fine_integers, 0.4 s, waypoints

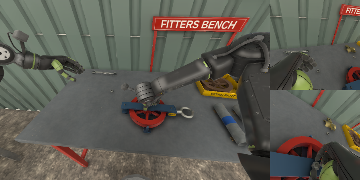R 447 -124 57, -1 0 -100, 81 -58 -1, 12, tips 17 28 106, 18 66 108, 6 44 74, -10 40 66, -22 39 59. L 534 211 240, -13 -66 -74, -98 20 -1, 61, tips 15 -9 125, 21 -85 126, 4 -85 125, -12 -85 122, -27 -87 109. Base. Head -7 42. Camera 106 -8 496, 74 -9 -67, -12 -99 0
44744,-12431,5658,-27901,-14277,155,1198,1728,2804,10638,1766,6624,10809,627,4380,7376,-1028,4032,6578,-2157,3865,5918,53359,21123,23970,15820,-19413,6259,6101,1485,-871,12459,2109,-8456,12562,394,-8487,12516,-1234,-8476,12191,-2731,-8699,10914,0,0,0,-1226,7302

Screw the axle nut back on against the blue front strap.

44976,-12551,5605,-19250,-24662,124,1172,1716,2837,10630,1826,6589,10839,627,4397,7359,-1032,4032,6496,-2146,3874,5866,53372,21042,23976,15834,-19420,6242,6119,1489,-865,12464,2110,-8438,12561,395,-8516,12544,-1232,-8536,12206,-2717,-8641,10918,-7,2,-3,-1218,7306
